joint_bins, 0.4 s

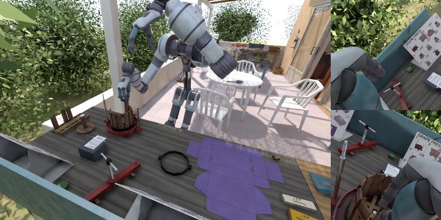R joints 36 20 -18 122 32 -91 17, 627 -83 234, 4 17 -99, 93 35 9, 3, tips 22 45 153, 30 69 154, 6 68 154. L joints 101 42 -48 103 65 -108 47, 693 202 634, 0 0 -100, -100 0 0, 119, tips 21 14 152, 30 -130 154, 6 -130 154. Torso joints 541. Base. Camera 1220 819 743, -66 -57 -49, -67 75 4

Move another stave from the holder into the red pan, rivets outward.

129 129 127 123 136 127 122 0 128 128 128 128 128 128 128 128 128 128 128 128 128 128 128 128 255 128 128 128 128 128 128 128 128 128 128 128 128 128
